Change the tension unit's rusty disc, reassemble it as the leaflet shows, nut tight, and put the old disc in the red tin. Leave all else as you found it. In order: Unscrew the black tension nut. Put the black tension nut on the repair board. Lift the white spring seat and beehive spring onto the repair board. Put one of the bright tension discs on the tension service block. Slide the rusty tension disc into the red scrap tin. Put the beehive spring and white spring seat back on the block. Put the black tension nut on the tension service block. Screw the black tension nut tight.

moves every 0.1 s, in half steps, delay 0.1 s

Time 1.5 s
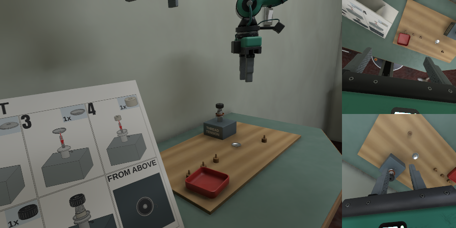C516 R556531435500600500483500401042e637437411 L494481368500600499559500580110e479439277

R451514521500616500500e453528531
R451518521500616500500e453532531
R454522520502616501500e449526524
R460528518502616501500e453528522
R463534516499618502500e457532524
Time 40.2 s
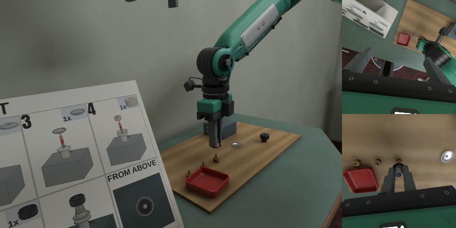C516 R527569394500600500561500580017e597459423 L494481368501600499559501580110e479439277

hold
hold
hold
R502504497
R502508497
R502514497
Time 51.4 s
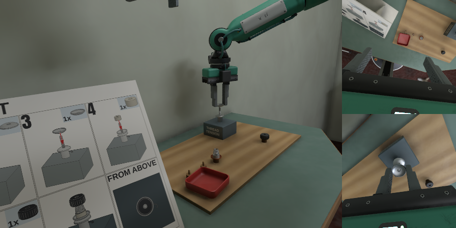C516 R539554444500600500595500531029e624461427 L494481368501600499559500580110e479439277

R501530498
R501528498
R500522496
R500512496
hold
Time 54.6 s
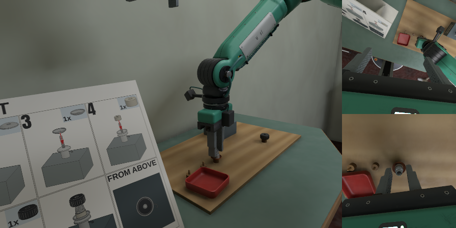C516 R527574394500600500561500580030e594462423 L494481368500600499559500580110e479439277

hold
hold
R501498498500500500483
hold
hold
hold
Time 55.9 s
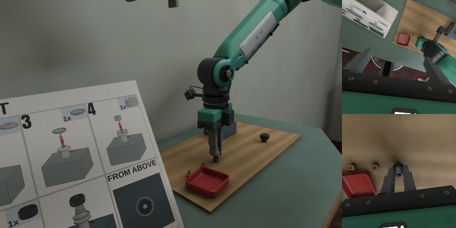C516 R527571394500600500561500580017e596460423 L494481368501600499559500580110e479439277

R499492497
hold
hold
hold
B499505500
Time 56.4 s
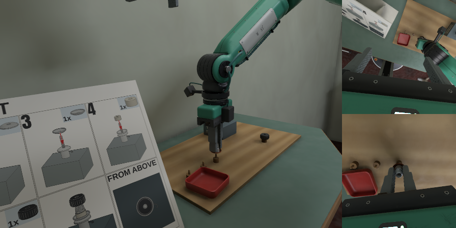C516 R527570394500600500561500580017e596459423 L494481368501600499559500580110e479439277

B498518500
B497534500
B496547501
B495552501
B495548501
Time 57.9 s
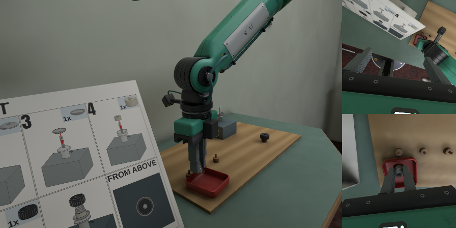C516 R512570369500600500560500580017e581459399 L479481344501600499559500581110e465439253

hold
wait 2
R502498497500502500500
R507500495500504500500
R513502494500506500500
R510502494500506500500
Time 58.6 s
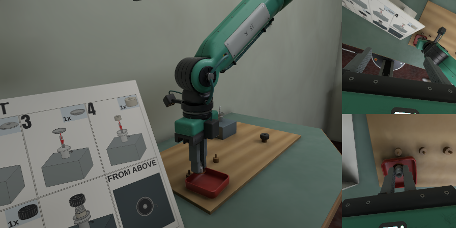C516 R513570369500600500562500579017e582459399 L479481344501600499559500581110e465439253

R506506497
R502508497
R502510497
R499510497
R501510498
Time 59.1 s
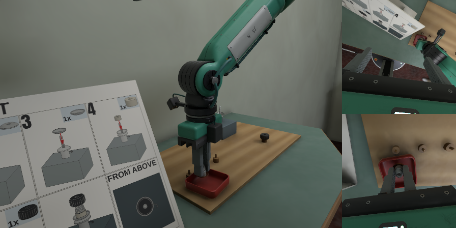C516 R514573369500600500563500577017e581460399 L479481344501600499559500581110e465439253

R501510498
R501510498
R499510497
R498508499
R497502501
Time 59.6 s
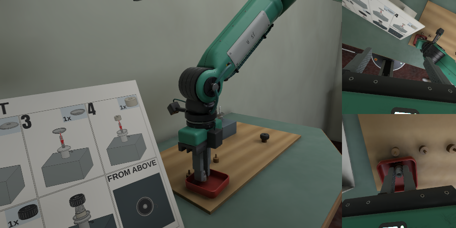C516 R514576369500600500563500577017e579462400 L479481344501600499559500581110e465439253

R496498502
R495498501
R495498501
R496498500
R497498501
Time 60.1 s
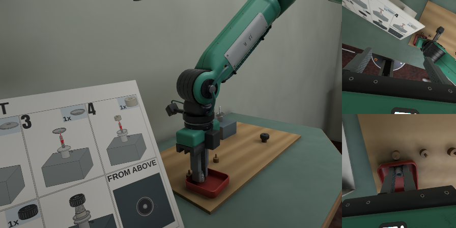C516 R513576370500600500563500577017e579462400 L479481344501600499559500581110e465439253

R497498501
hold
R498498499
R498498499
R498498499
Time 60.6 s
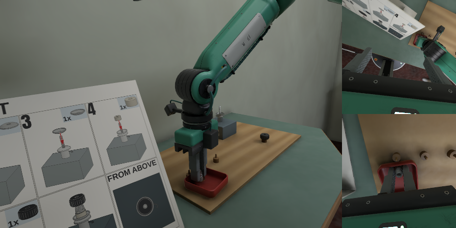C516 R512576370500600500563500577017e579462400 L479481344501600499559500581110e465439253

R498498499
R498498499
R498498499
R498498499
R500498500
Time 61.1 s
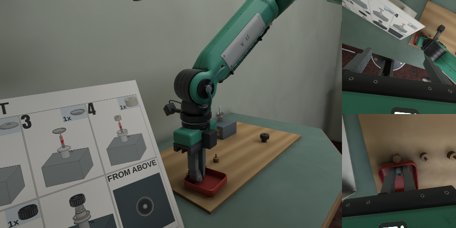C516 R512576371500600500563500577017e578462400 L479481344501600499559500581110e465439253

hold
hold
hold
R502490497
R503482495
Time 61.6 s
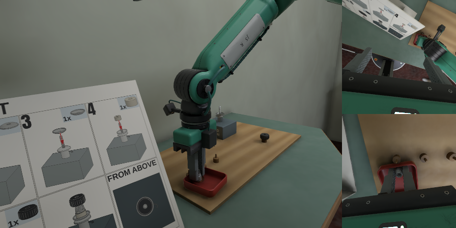C516 R512576371500600500563500577016e579462400 L479481344501600499559500581110e465439253

R503476495
R500472496
R499472497
R501478498
hold
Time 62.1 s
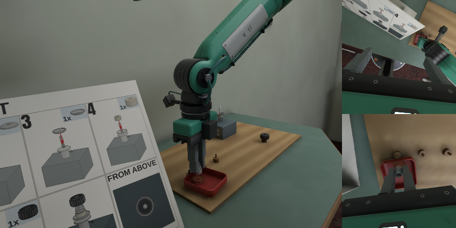C516 R512570371500600500563500577016e581459399 L479481344501600499559500581110e465439253

hold
hold
R501480505500502500500
R506462517502504501500
R516450541502506501500
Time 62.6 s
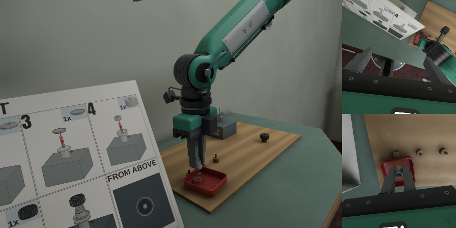C516 R512566373500600500564500576016e584457399 L479481344501600499559500581110e465439253

R528450564501508498500
R532454581500508500500e573508517
R533462588500508500500
R533470591501510498500
R535474592501510498500
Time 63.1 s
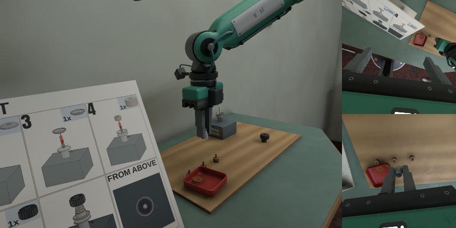C516 R520556393500600500570500571016e603458402 L480481344500600499559501581110e465439253

R534476593503508499500
R536478594502508501500
R536480594500510500500
R536482594501510498500e531522506
R536484594501508498500
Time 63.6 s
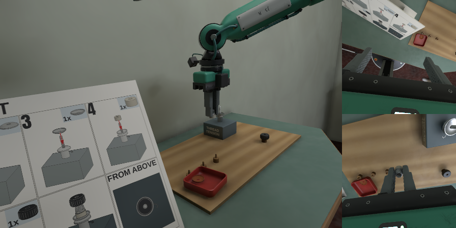C516 R529550418500600499576500565016e616462403 L479481344500600499559500581110e465439253

R536488594503508499500
R535490592503510499500
R534494586503508499500
R526498568500506500500
R518502545500504500500
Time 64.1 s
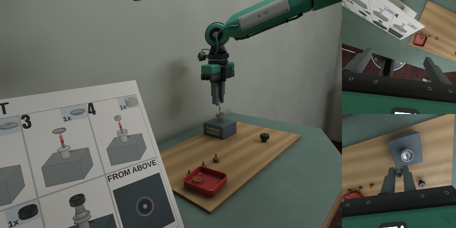C516 R538549441500600499580500560016e619466404 L479481344500600499559500581110e465439253

R510502522
hold
hold
hold
hold
hold
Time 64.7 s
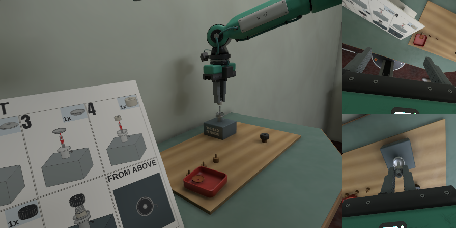C516 R539550444500600500580500559016e619467405 L479481344501600499559500581110e465439253

R499496497
hold
hold
R500498496
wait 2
R499500497
R499506497
R500512496
R502518497
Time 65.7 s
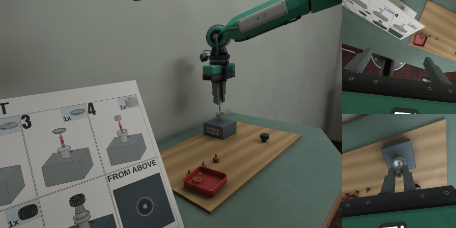C516 R539551444500600500580500559016e619467405 L479481344501600499559500581110e465439253

R501524498
R501532498
R499528497
R500522496
R500510496
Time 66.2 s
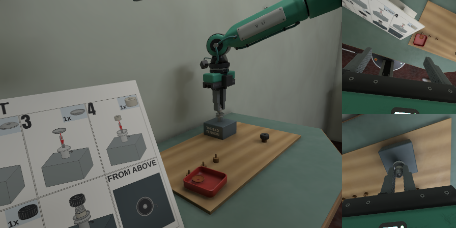C516 R539558444500600500580500559016e617469406 L479481344501600499559501581110e465439253

hold
hold
R501498498500502500510
hold
hold
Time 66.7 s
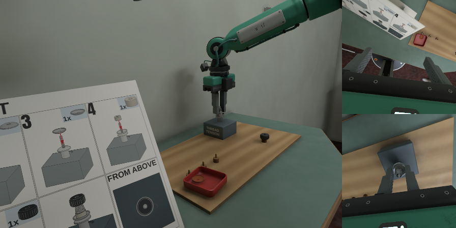C516 R539559444500600500581500559026e617469406 L479481344501600499559500581110e465439253

hold
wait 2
R500478496502500501510
R500460496e508496498
R507452492500498500500
R517458487500496500500
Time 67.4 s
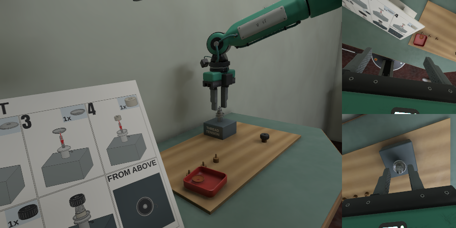C516 R539553444500600500581500559036e620468405 L479481344501600499559500581110e465439253

R539472472500492500500
R560488456500490500500
R575504446500488500500
R581518443500486500500
R579532442498486499500
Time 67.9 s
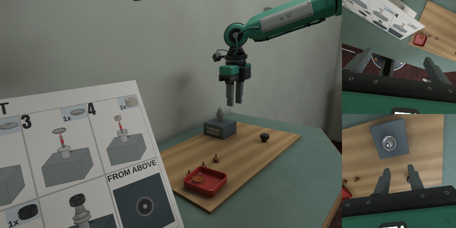C516 R554552433499600501575500567036e640473401 L480481344501600499559500581110e465439253

R577544443499486497500
R568558449501486498500
R557568457500488500500
R537568471498490499500
R521560484499492497500
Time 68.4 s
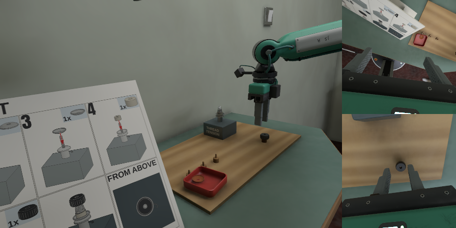C516 R570567422499600500567500575036e658493396 L480481344500600499559501581110e465439253

R508548493e495500504
R503534495500498500500e490500506
R502518497e494494503
hold
hold
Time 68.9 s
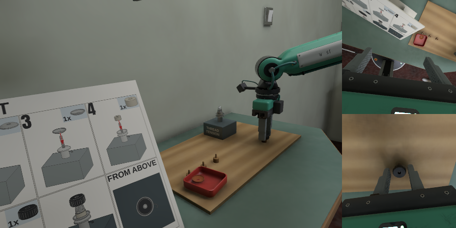C516 R571575421500600500565500576036e657494397 L479481344500600499559501581110e465439253

hold
R501496498500500500463
hold
hold
hold
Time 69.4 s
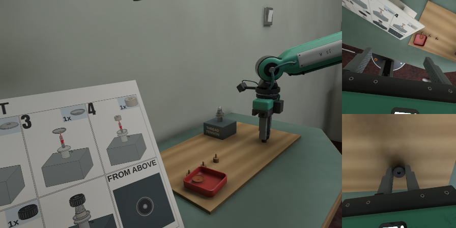C516 R571575421500600500565500576025e657494397 L479481344501600499559500581110e465439253

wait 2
R500478496
R498456499
R486434508
R471424518
R452424532501502498500
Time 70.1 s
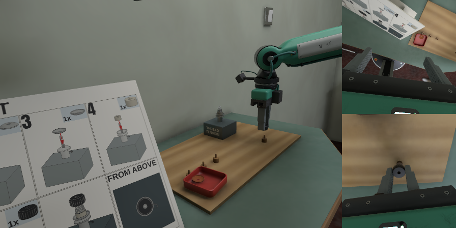C516 R568563424500600500565500576025e655490397 L480481344500600499559501581110e465439253

R435434541e420408523
R426446550
R419456553501502503500
R421466554
R423474550
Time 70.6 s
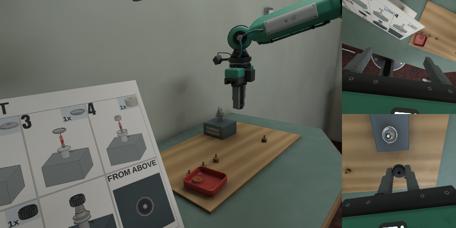C516 R549551437500600500566500575025e632470403 L479481344500600499559501581110e465439253

R440486540
R460498526
R481502512
hold
hold
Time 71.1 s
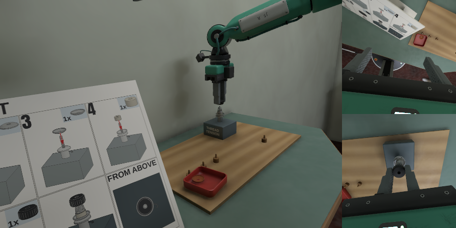C516 R539550444500600500566500575025e620467404 L479481344500600499559501581110e465439253

hold
hold
hold
R501500498
R503506499
R502510497
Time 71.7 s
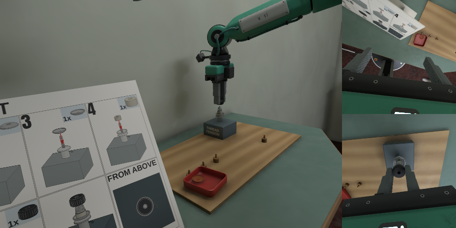C516 R539551444500600500566500575025e620467404 L479481344501600499559500581110e465439253

R502510497
R502506497
hold
hold
R502498497500536500500e492502502
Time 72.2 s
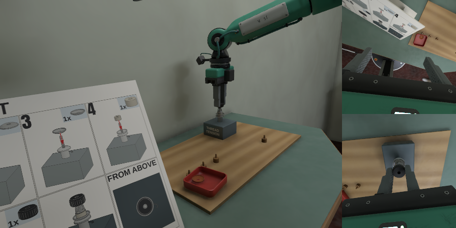C516 R539553444499600500566500575025e620467405 L479481344501600499559500581110e465439253

R502498497500572500500
R502498497498600499500
R502498497498614499500
R502498497497622501500
R502498497499626502500e481484496
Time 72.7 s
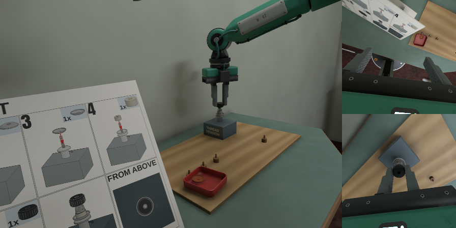C516 R539553444500600500600500497025e617463404 L479481344501600499559500581110e465439253

R502498497499626502500
R502498497499624502500
R502498497499622502500
R500498496499624502500
R500498496499624502500
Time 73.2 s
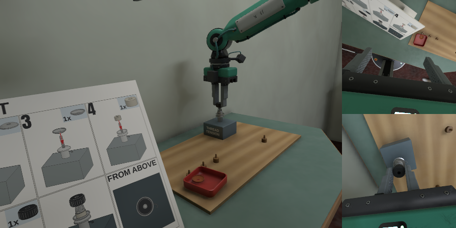C516 R539553444500600500540500409025e613457401 L479481344501600499559500581110e465439253

R500498496499624502500
R502498497499624502500
R502498497497624501500
R502498497497624501500e468484491
R502498497498624499500e480492495
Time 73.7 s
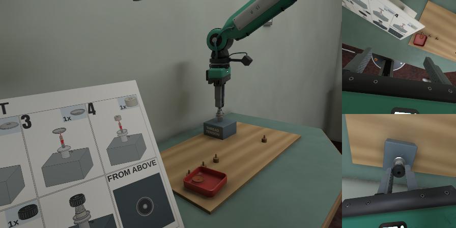C516 R539553444500600500435500424025e606449397 L479481344501600499559500581110e465439253

R502498497497624501500e490502501
R502498497497624501500e494506503
R502498497497624501500e495508504
R502498497499624502500e494506503
R501498498499624502500e494506503
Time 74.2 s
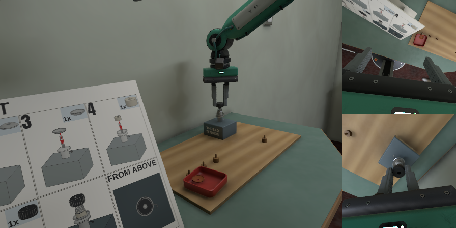C516 R539553444500600500403500525025e605448397 L479481344501600499559500581110e465439253

R501498498499624502500e499510506
R501498498499626502500e497508505
R501498498499624502500e492502502
R501498498499624502500e492502502
R501500498499616502500
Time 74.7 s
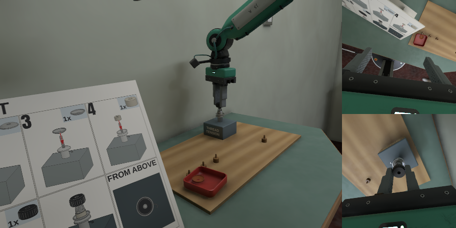C516 R539553444500600500480500598025e604448397 L479481344501600499559500581110e465439253

R501498498500576500500e483498497
R501498498500530500500
hold
hold
R501498498500472500510
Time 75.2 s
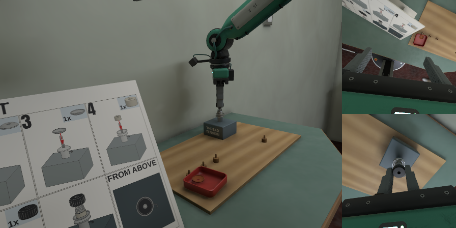C516 R539553444500600500514500599025e603447396 L479481344501600499559500581110e465439253

R501498498500440500500
R502498497500410500500
R502498497502388501500
R500498496503378499500
R499498497503376499500
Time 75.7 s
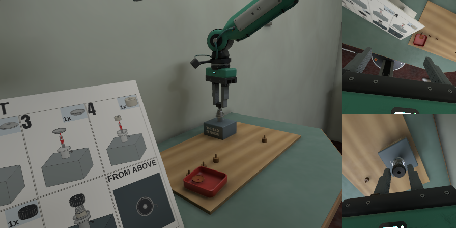C516 R539553444500600500438500578035e610453399 L479481344500600499559501581110e465439253

R499496497501376498500e522538517
R501496498500376500500
R501498498502376501500
R500498496502378501500
R500498496502376501500
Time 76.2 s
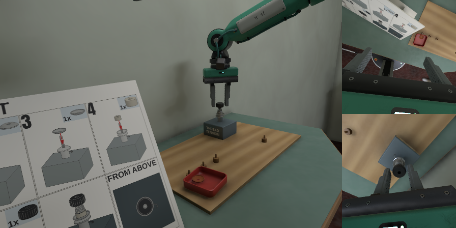C516 R539553444500600500403500477035e616461403 L479481344500600499559501581110e465439253

R500498496501376498500e510530510
R501498498503376499500
R501496498502378501500
R502498497500378500500
R500498496501376498500
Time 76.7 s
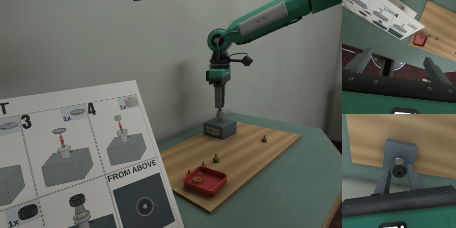C516 R539553444500600500477500403035e619467405 L479481344500600499559500581110e465439253

R499498497501376498500e500522507
R501498498500376500500
R501498498500376500500
R502498497502374501500e495502501
R500496496502374501500
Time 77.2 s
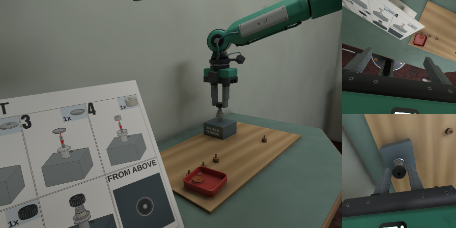C516 R539553444500600500578500437035e620470406 L479481344500600499559501581110e465439253

R500496496502374501500
R502498497501376498500
R501498498501376498500e488496500
R499496497503384499500
R499496497502394501500
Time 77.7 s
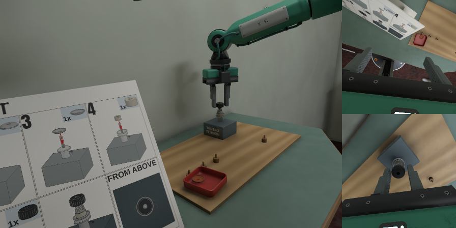C516 R539553444500600500591500542035e620470405 L479481344501600499559500581110e465439253

R502496497500434500500
R501498498
hold
hold
R502496497500528500465
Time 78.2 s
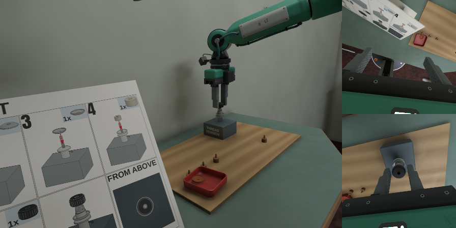C516 R539553444500600500575500566035e621471406 L479481344501600499559500581110e465439253

R502496497500558500500
R500496496500590500500
R501498498500610500500e487492499
R501498498500620500500
R501498498499624502500
